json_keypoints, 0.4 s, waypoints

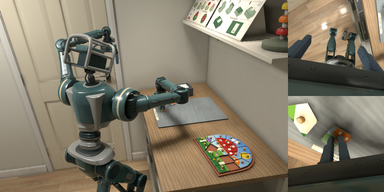R 493 -186 34, 0 0 -100, -9 -100 0, 12. L 386 158 388, 0 0 -100, 0 -100 0, 110. Base. Camera -760 -851 834, 75 49 -44, 52 -85 -7
{"right": {"points": [492.5, -185.4, 154.4, 494.1, -170.0, 34.4, 491.3, -202.0, 34.5]}, "left": {"points": [385.6, 158.1, 508.4, 385.8, 93.0, 388.4, 385.6, 223.0, 388.3]}, "base": [0.0, 0.0, 0.000]}

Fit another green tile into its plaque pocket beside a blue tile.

{"right": {"points": [491.8, -188.1, 164.4, 492.9, -178.6, 44.4, 491.1, -198.9, 44.5]}, "left": {"points": [385.4, 158.2, 508.1, 385.5, 93.1, 388.2, 385.4, 223.1, 388.1]}, "base": [0.0, -0.4, 0.001]}
